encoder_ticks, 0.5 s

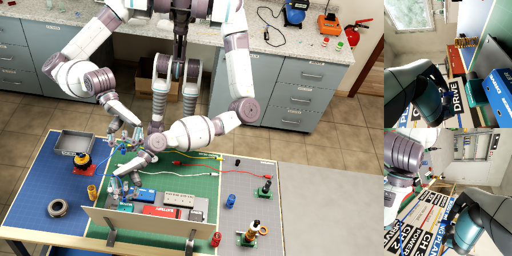R joints 61 37 -37 109 57 -59 -60, 783 -96 356, 82 -1 -57, 0 100 0, 2, tips 23 41 133, 27 71 136, 9 55 84. L joints 58 20 -65 88 -6 -36 -7, 837 -95 118, 87 16 -47, -26 95 -16, 2, tips 25 -41 132, 27 -71 135, 9 -55 81. Torso joints 549. Base. Camera 1475 116 1293, -67 0 -74, -10 99 10
2740,2472,1625,3290,2693,1378,1364,2,23,41,133,27,71,136,9,55,84,2703,2274,1309,3055,1983,1638,1970,2,25,-41,132,27,-71,135,9,-55,81,549,0,0,2048

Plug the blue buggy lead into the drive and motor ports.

2740,2471,1625,3289,2693,1378,1364,0,24,43,133,27,69,135,9,55,84,2696,2269,1313,3021,1973,1678,1972,0,25,-43,132,28,-69,134,9,-54,81,549,0,0,2048
